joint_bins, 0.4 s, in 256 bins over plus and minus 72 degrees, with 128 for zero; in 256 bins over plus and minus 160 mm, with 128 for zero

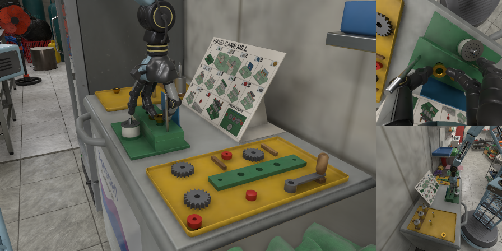R joints 71 36 12 125 -20 21 -110, 312 -454 956, 0 1 -100, 39 92 1, 28, tips 0 -27 175, 30 95 176, 0 25 177, -30 95 176. Torso joints 630. Base. Camera -492 -784 1286, 88 26 -39, 29 -96 0

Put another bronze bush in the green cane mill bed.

127 130 127 128 127 127 129 23 128 128 128 128 128 128 128 128 128 128 128 128 128 128 128 128
